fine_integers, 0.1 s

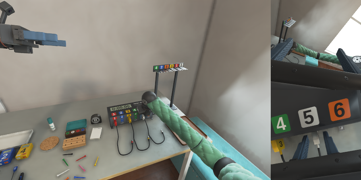R 824 -271 53, 36 2 -93, 6 -100 0, 36. L 641 99 591, 1 -99 -13, -97 -4 25, 110. Camera 151 -25 643, 85 -24 -47, -27 -96 0
82408,-27114,5279,-30772,-875,-5808,3598,64136,9945,59054,14301,-10914,9778,11000

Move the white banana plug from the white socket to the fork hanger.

82687,-27181,4517,-30768,-866,-5847,3598,64134,9948,59059,14294,-10918,9789,11000
